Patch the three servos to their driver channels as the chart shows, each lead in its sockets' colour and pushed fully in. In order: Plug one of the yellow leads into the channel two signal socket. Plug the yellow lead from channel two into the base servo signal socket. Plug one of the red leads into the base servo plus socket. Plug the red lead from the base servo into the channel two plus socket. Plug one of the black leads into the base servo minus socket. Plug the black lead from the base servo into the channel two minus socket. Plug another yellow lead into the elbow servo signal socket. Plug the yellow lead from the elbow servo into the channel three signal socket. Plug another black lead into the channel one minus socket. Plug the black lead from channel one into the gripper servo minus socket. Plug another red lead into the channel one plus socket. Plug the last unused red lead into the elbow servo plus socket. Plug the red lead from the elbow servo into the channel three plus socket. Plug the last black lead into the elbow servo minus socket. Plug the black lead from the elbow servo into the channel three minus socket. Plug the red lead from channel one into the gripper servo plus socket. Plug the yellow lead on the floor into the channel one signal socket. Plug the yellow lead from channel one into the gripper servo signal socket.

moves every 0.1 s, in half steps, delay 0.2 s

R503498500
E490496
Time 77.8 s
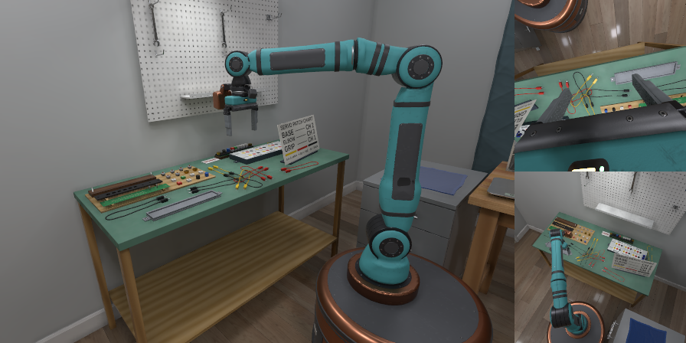C520 R484557517500600500428500430110

E466485
E432471
E400458
E380449
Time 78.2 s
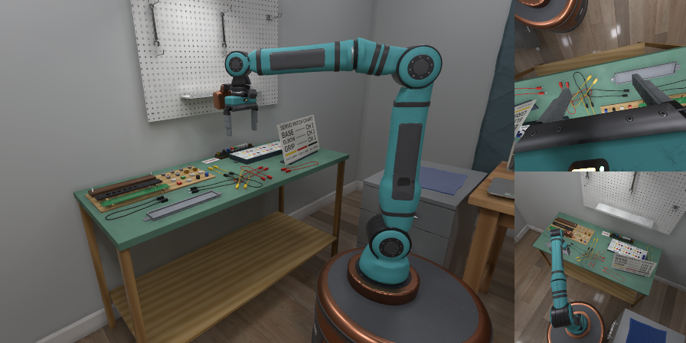C520 R484557517500600500428500430110

E376447
E390453
E419466
hold
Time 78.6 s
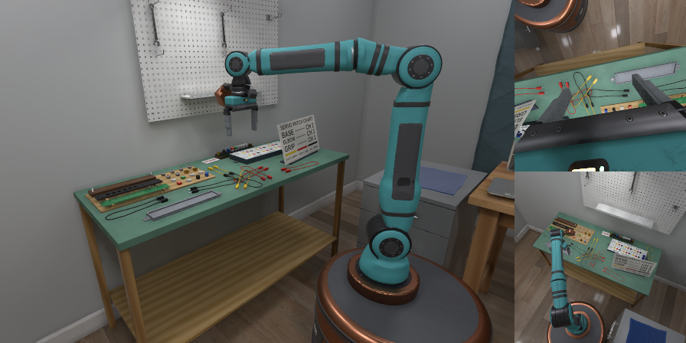C520 R484557517500600500428500430110

hold
hold
hold
hold
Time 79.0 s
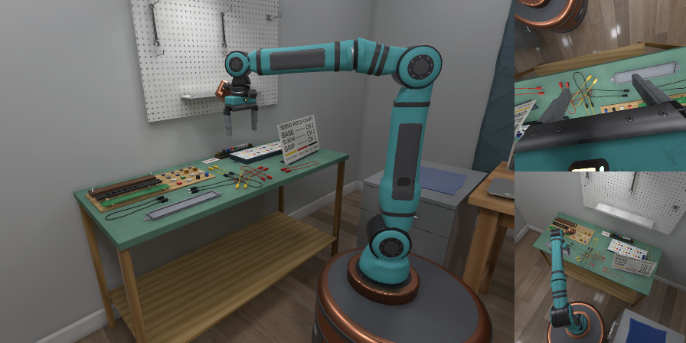C520 R484557517500600500428500430110

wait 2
E505506
E523526
E550557
E579591
E603619
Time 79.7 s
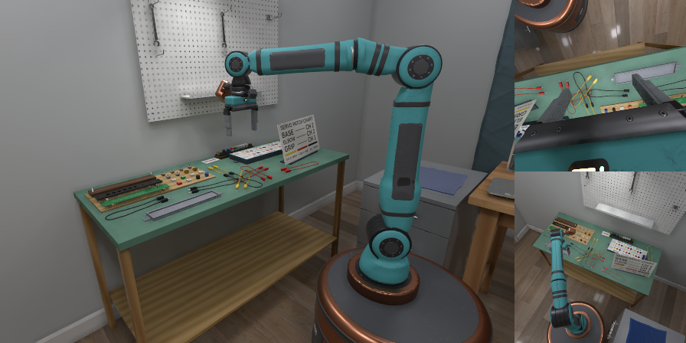C520 R484557517500600500428500430110

E617636
E620639
E611629
E590605
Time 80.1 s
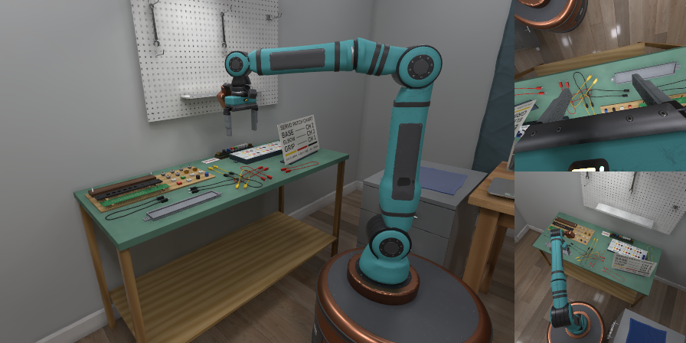C520 R484557517500600500428500430110

E561570
hold
hold
hold
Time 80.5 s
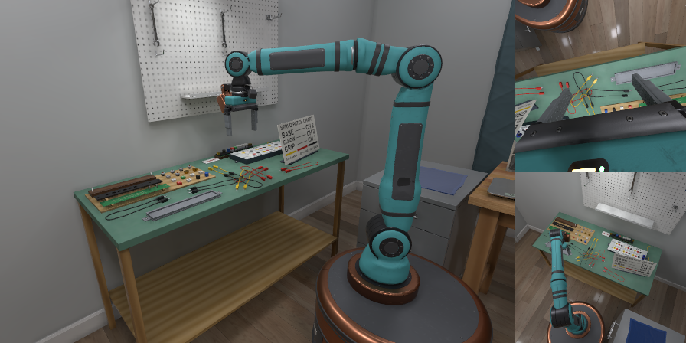C520 R484557517500600500428500430110

hold
hold
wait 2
B505500500
B517500500
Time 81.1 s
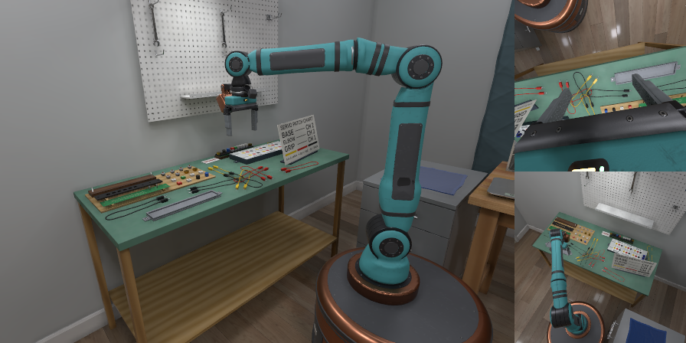C520 R484557517500600500428500430110

B533501500
B546501500
B552501500
B550501500
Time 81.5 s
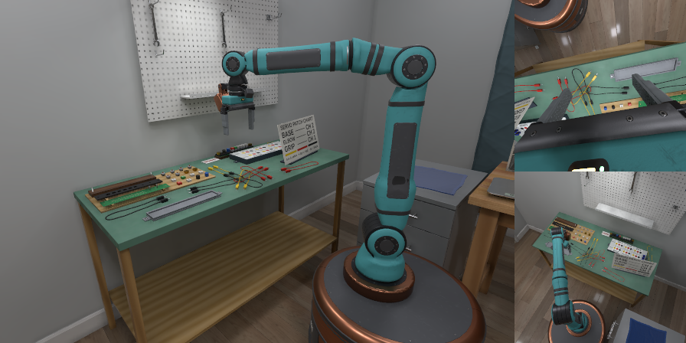C520 R477556524500600500428500430110

B542501500
B528500500
hold
hold
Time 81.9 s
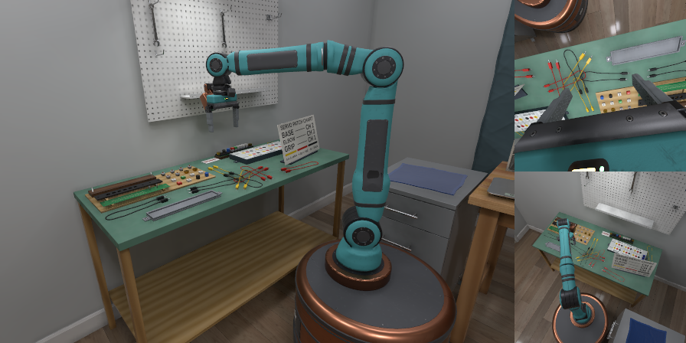C520 R463557538500600500428500430110

hold
hold
hold
hold
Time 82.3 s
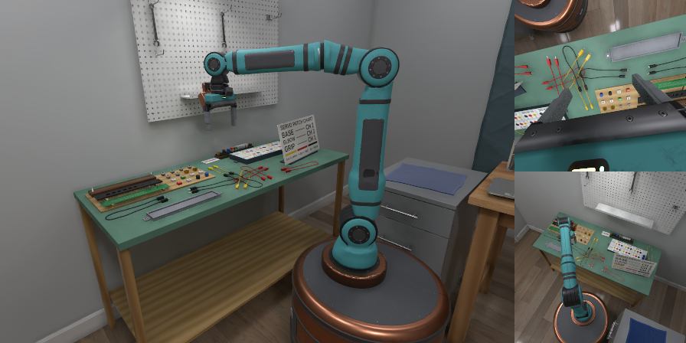C520 R463556538500600500428500430110

hold
R513498518500500500460
R526500539500500500460
R542500569500500500460
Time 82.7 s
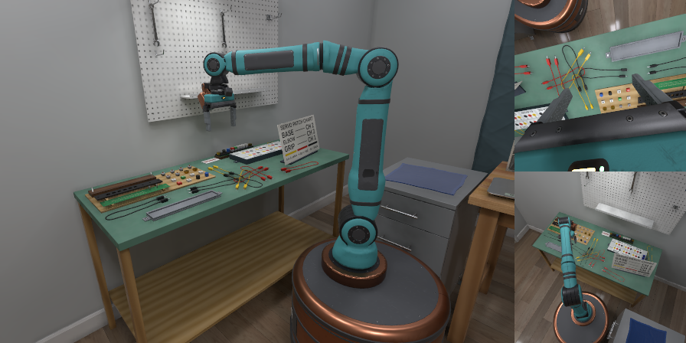C520 R463557539500600500428500430109

R555500589500500500460
R566502608500500500460
R574504619500500500473
R579504626
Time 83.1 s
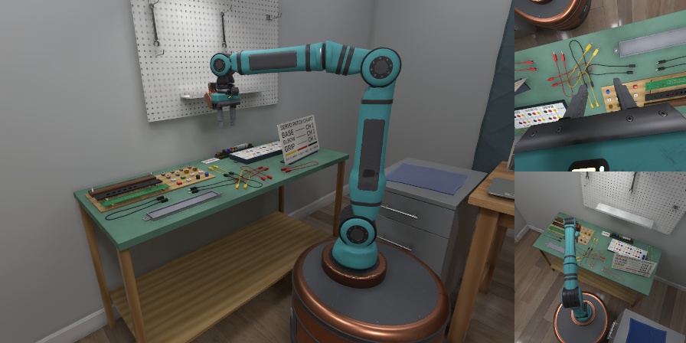C520 R470557552500600499428500430028

R579502629
R580502630
R580504630
R580504630
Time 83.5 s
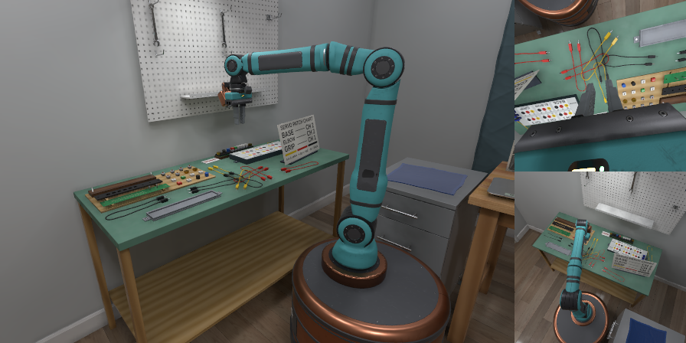C520 R482558572500600499428499430020

R580504630
R579504631500498497500
R579504631497496494500
R580504630496494493500
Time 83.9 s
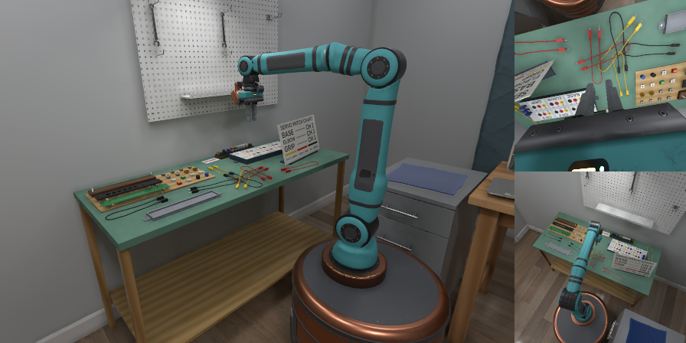C520 R494559593500600499428499430020

R578504629496492493500
R579504630496492493500
R580504629496492493500
R578504630496492493500
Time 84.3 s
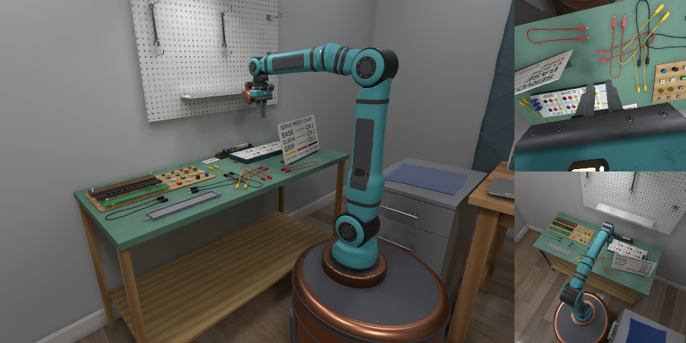C520 R506560613503600496431499428020

R578504630497492494500
R578504629497490494500
R580504630499490496500
R579504630499490496500
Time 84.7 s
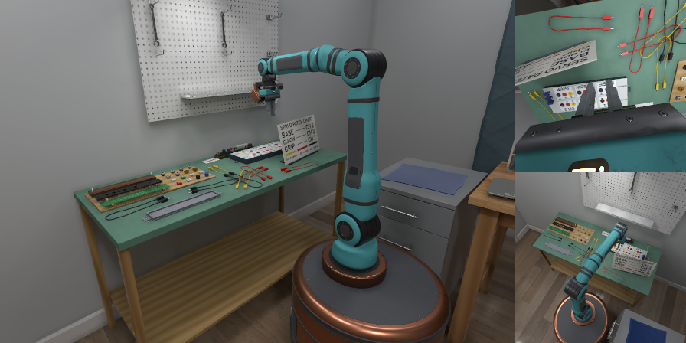C520 R519561634506600493434499425020

R579504630499490496500
R579504629499490496500
R579504629498490494500
R578504629497488492500
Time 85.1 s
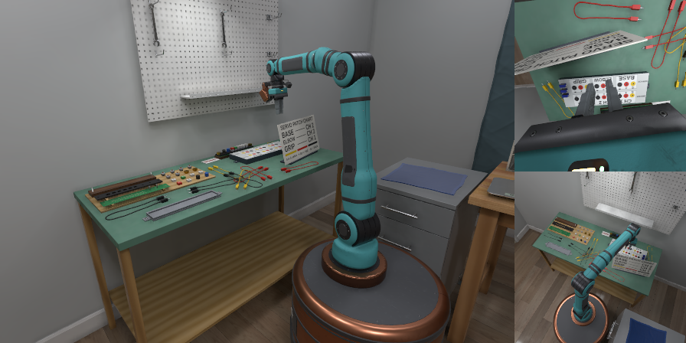C520 R531561655508599492438499421020

R577504630496488491500
R576504630493488488500
R576506628491490484500
R577510627489490481500
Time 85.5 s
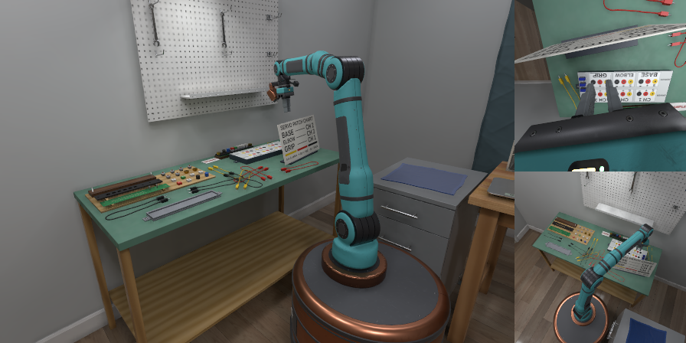C520 R543562676512599490443499418020

R576516625487490477500
R574532621485490474500
R571548614484490470500
R563574597482490466500
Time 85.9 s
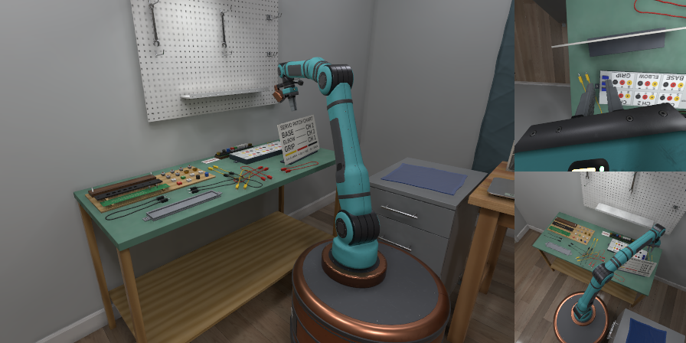C520 R555565697524596484448499415020

R552598576481490464500
R536618551481490462500
R523632529482490464500
R512640514488492473500
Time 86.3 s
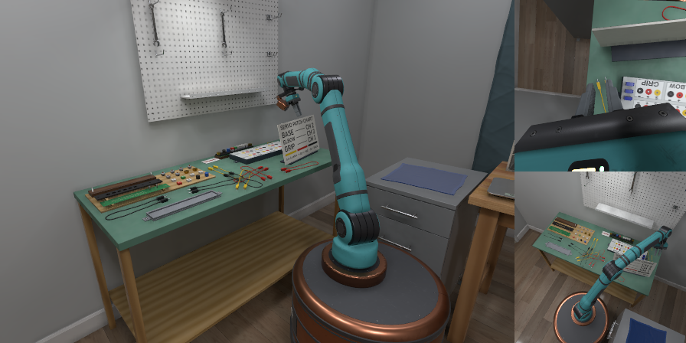C520 R565579711541588477452499412020

R502640508493496481500
R491630513
R481614520
R477590525
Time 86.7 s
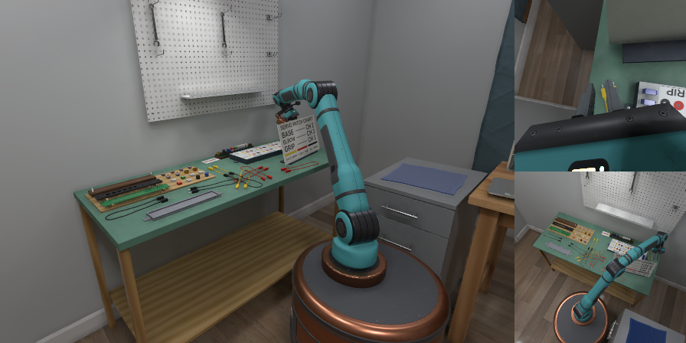C520 R566602714553580473455500411020

R478568522
R483542515
R489524510
hold
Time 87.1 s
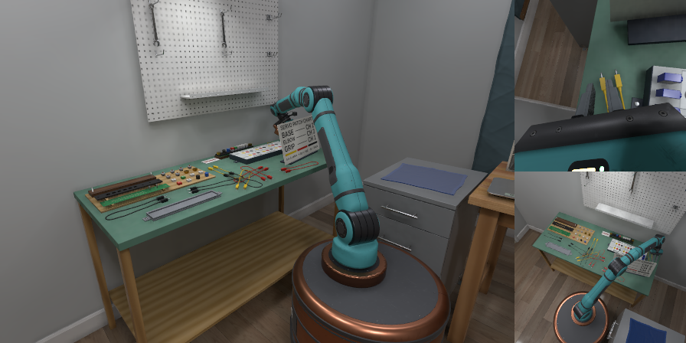C520 R562615717553580473455500411020

hold
hold
hold
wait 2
R500494496
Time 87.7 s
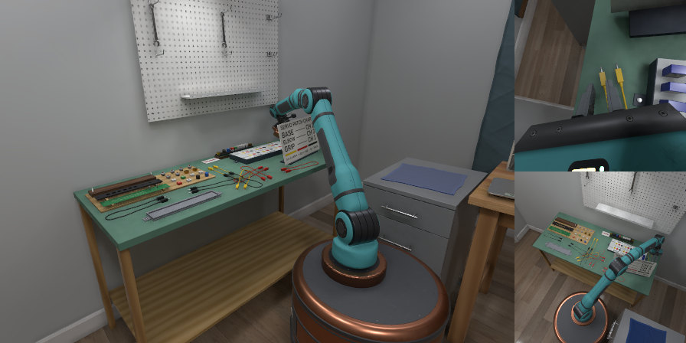C520 R561616718553580473455500411020

hold
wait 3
R503504492499500498500
R507510488
R510516484
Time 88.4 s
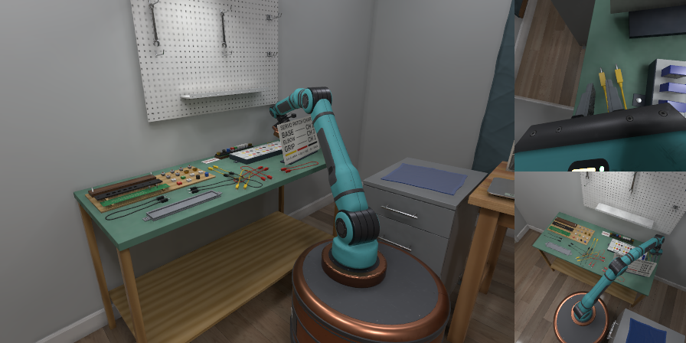C520 R561616718553580473455500411020

R510516484
R511516486
R512516488
R509510491
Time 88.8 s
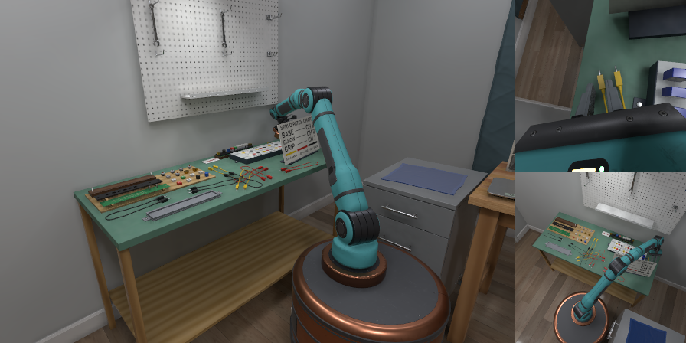C520 R563619716554580472455500411020

R505504493500502500500
hold
R501498497
hold
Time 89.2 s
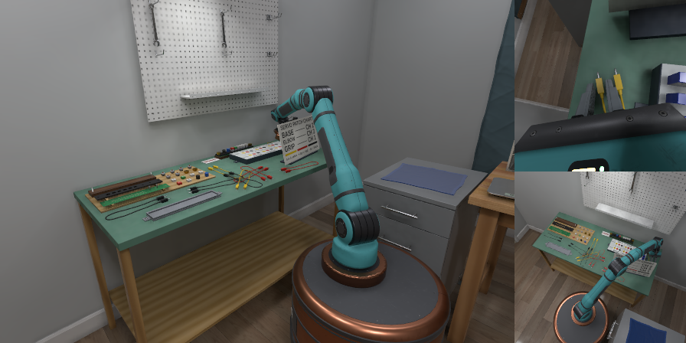C520 R564621715554580472454500411020

hold
R501498497
R501500497
R501502497
R499502498
R499502498
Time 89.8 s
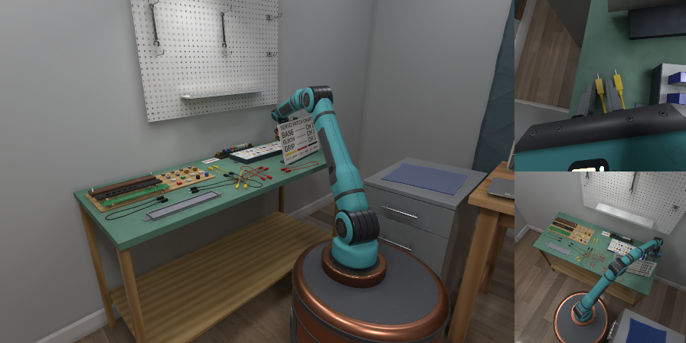C520 R564621715554580472454500411020

R499502498
R501502497
R501504497
R501496497
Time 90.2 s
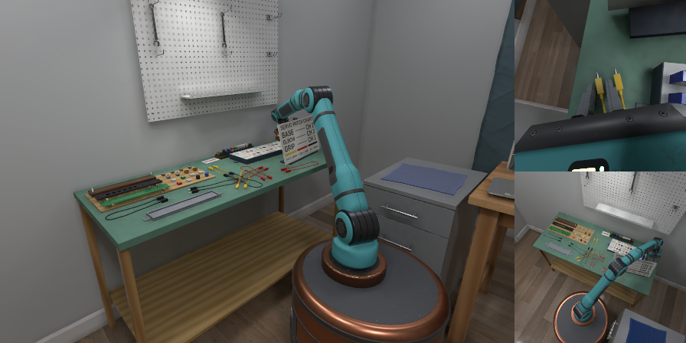C520 R564622715554580472454500411020

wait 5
R499496498500500500480
hold
hold
hold
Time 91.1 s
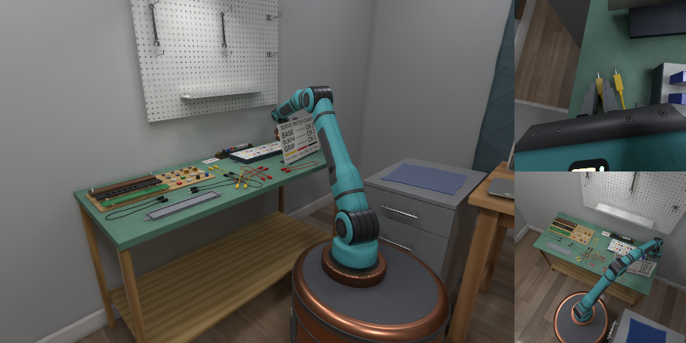C520 R564622715554580472454500411010

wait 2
R499476498502500499504
R498454496503502501500
R494422496506508508500
R490402494511516517500
R488386495515524524500
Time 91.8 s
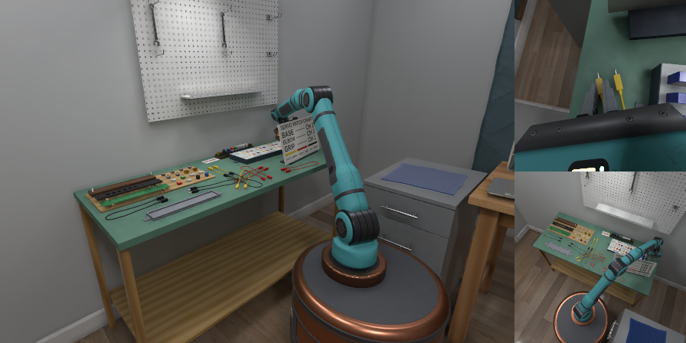C520 R564618715553580472454500411010

R486378492518530529500
R484372493521532532500
R483374492523534531500
R484374492524534530500
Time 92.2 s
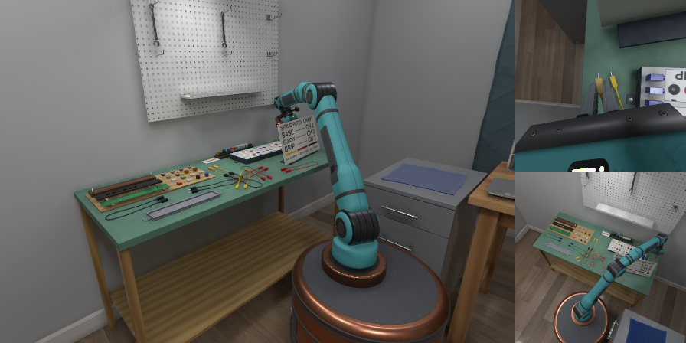C520 R562601714539588473443500418010

R484376492525534528500
R482374492530534527500
R483374491531534526500
R483374492532534524500
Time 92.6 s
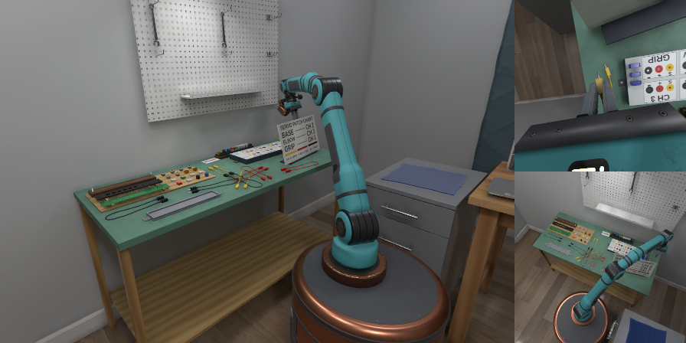C520 R559581713520596480428500430010

R484374491532532524500
R483374492531532521500
R484372491532532520500
R482370491536534518500
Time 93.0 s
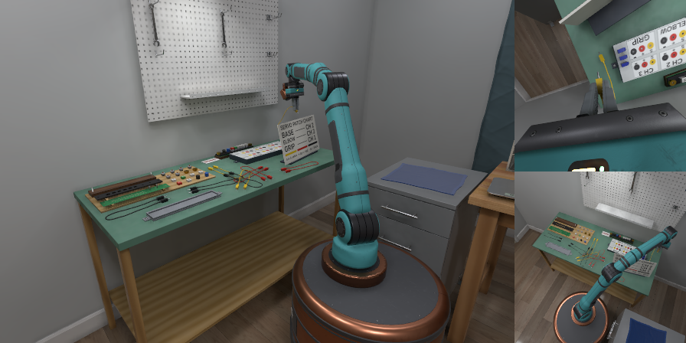C520 R557562713504600495416500445010

R482370492536534518500
R479368489537534516500
R476368485537534514500
R468374473538532512500
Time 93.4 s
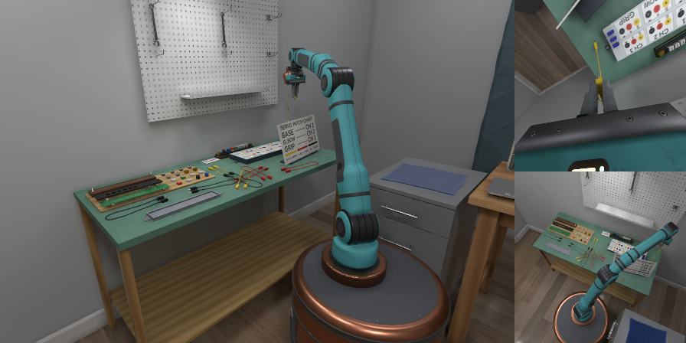C520 R554541712495599514408500462010

R459380457539532509500
R445402435540532507500
R432428417539534507500
R426466402538532505500
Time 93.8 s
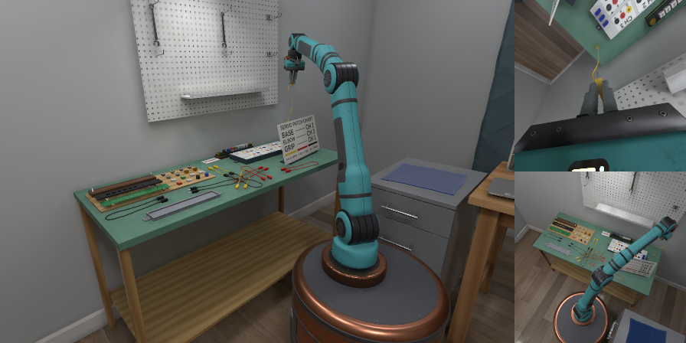C520 R549522708493594535402500479010

R422500394538530503500
R424530392536530501500
R425550396534528501500
R427564403532526500500
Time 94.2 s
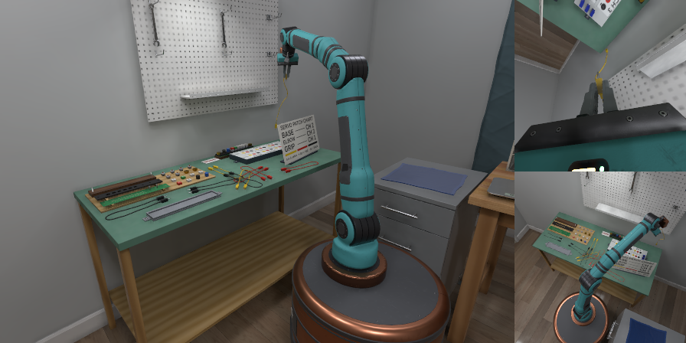C520 R537517693500584554400501498010

R427576410530526498500
R428588421528524497500
R428596433528524496500
R432606447526522496500
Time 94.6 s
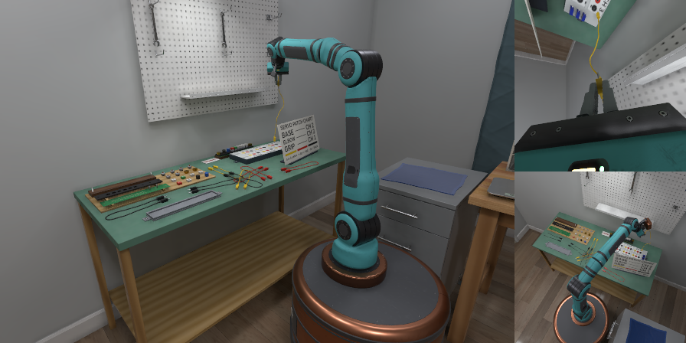C520 R525528678510573568401501513010

R435614460522520496500
R438624474516514496500
R442628487510510497500
R447632497
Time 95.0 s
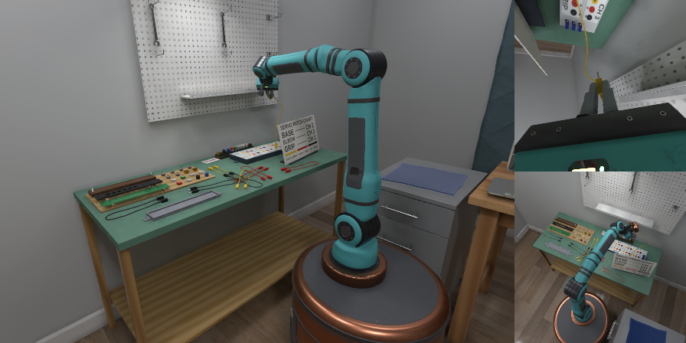C520 R514545670520563575403501525010

R449634503
R450636508
R450636508
R452638507
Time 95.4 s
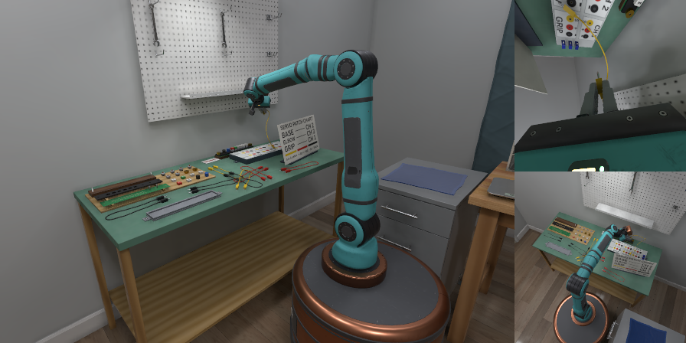C520 R505566670523560577404501529010

R456638508
R468628504
R480618502
R489596499
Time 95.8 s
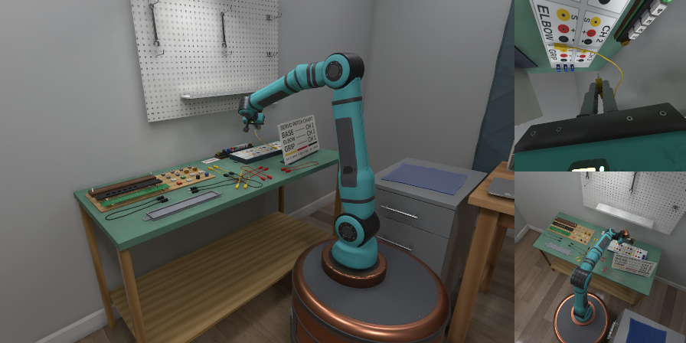C520 R498589671523560576404501529010

R497576499
R499548498
R502528499
hold
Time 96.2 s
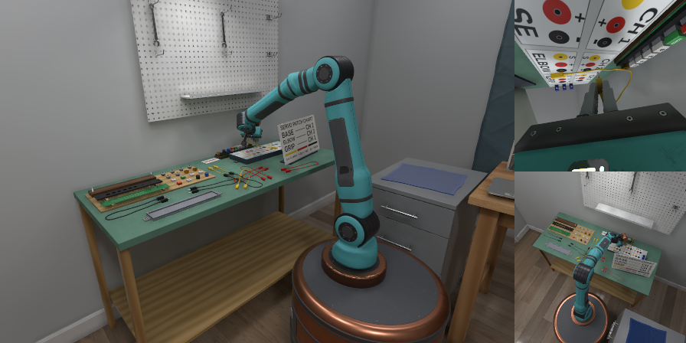C520 R495605671523560576404501528010

hold
R501498497503500501500
R501498497
hold
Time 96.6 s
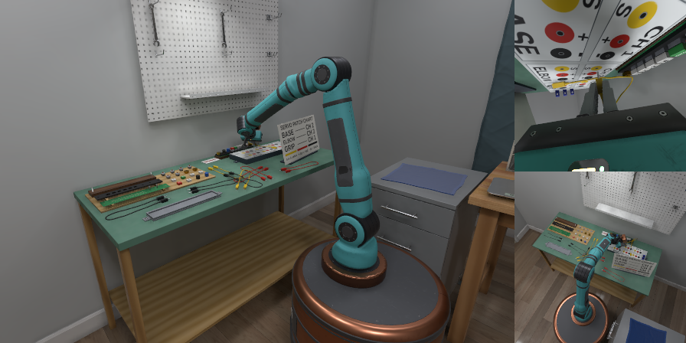C520 R496607672523560576404501528010

hold
hold
hold
hold
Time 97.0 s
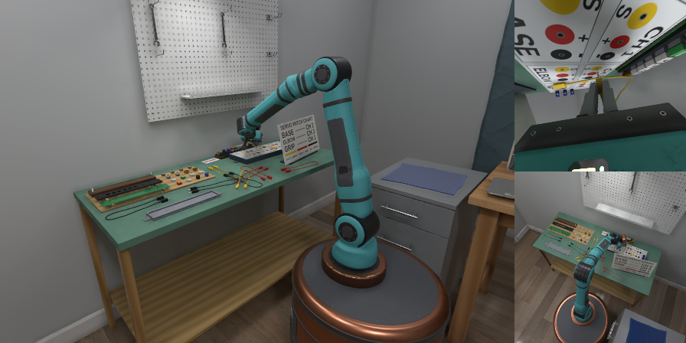C520 R496607671523560577404500528010

hold
R502498499
hold
hold
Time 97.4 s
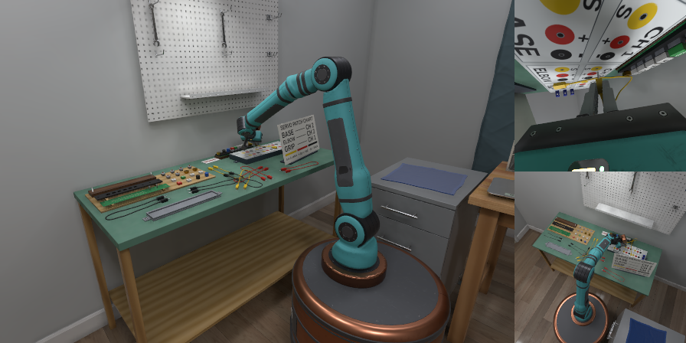C520 R496607671523560577404500528010

hold
hold
R502496499
hold
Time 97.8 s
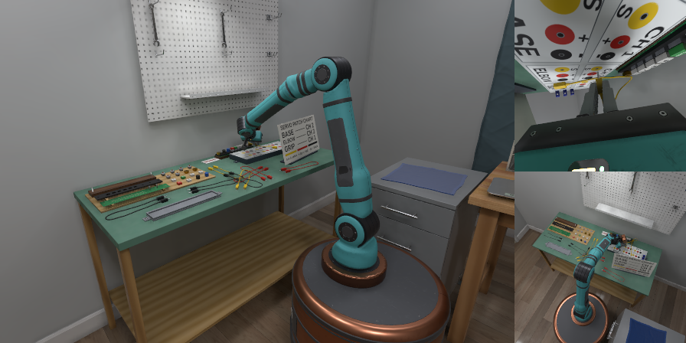C520 R496607671523560577404500528010

hold
hold
hold
hold
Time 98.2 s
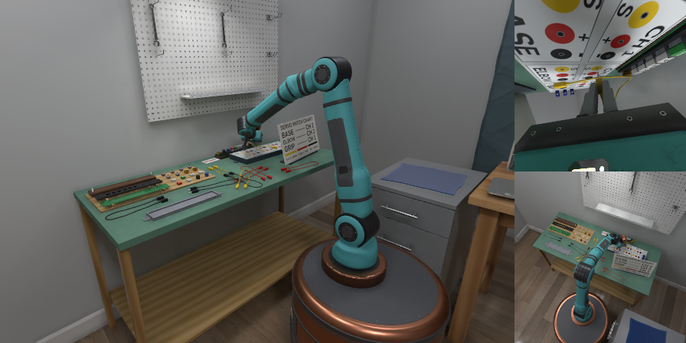C520 R496607672523560577404500528010

hold
hold
hold
R500498500500500500490
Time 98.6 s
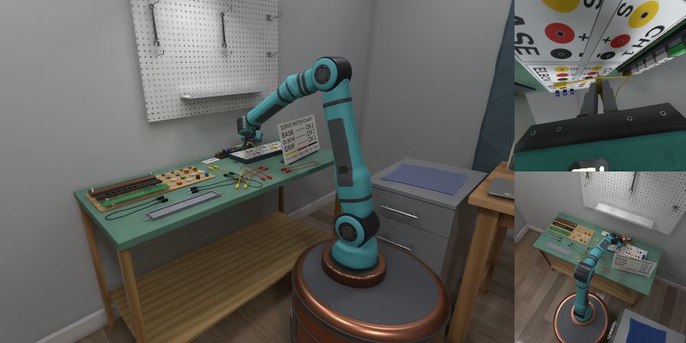C520 R496607672523560577404500528010

R501500502498500501500
R503504503
R503508503
R503510501
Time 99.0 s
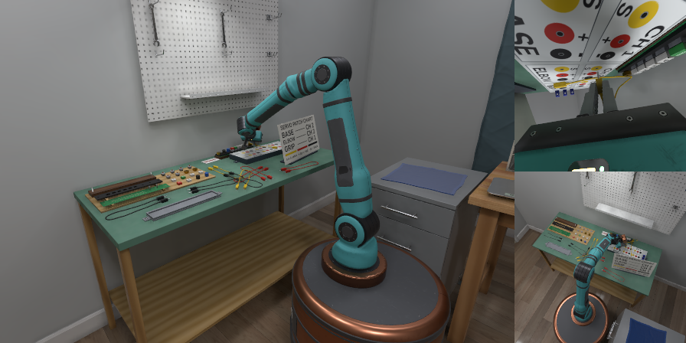C520 R496607672523560577404500528010

R502512499
R502514499
R502514499
R500514500
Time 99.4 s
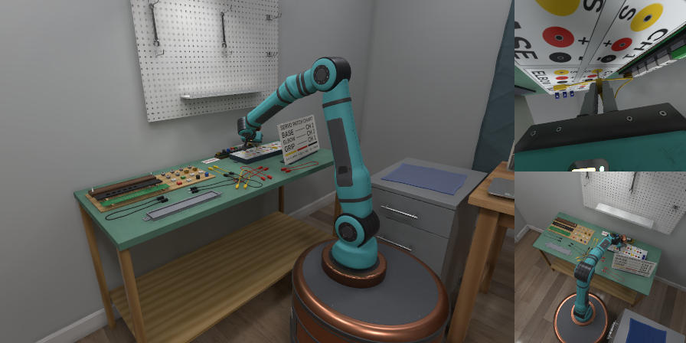C520 R496609672523560576404500528010

R500516500
R500518500
R502518499
R502522499
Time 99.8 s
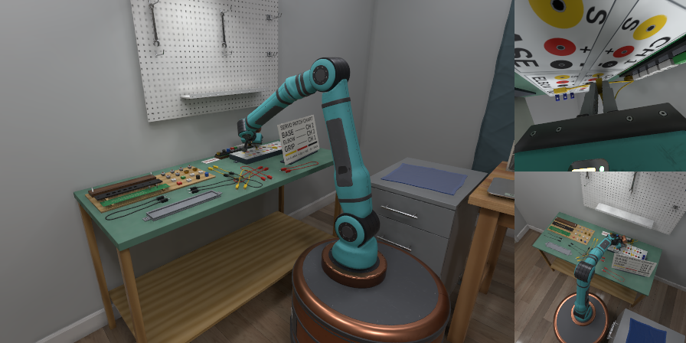C520 R496611672523560577404500529010

R502524499
R502522499
R502498499500500500500
R502498499496500501500
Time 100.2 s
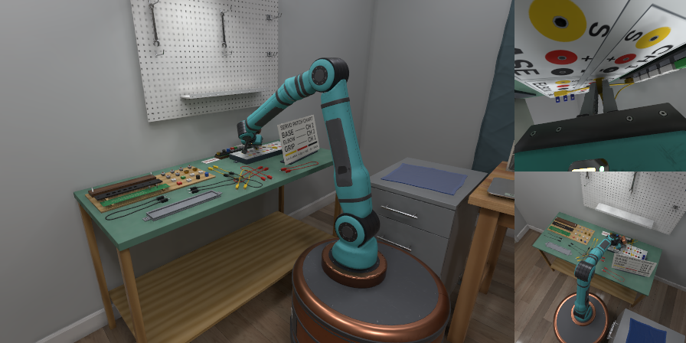C520 R496612672523559578404500528010

hold
R502498499498500501500
hold
hold
